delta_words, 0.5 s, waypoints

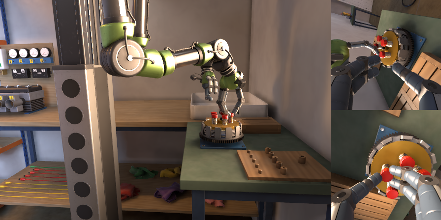R 240 197 882, 0 100 0, -95 0 -32, 10, tips 0 -15 145, 12 14 146, -12 11 146. L 195 151 1030, -2 48 -88, -14 87 48, 20, tips 0 19 146, 12 -18 146, -12 -18 147. Base. Camera 1167, -1 20 98, 100 3 0

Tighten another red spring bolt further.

R right 1 down 2 near 2 cw 54 close 10t500525487i500479491m500482492 L right 0 open 1t500500500i500500500m500500500 B500500500
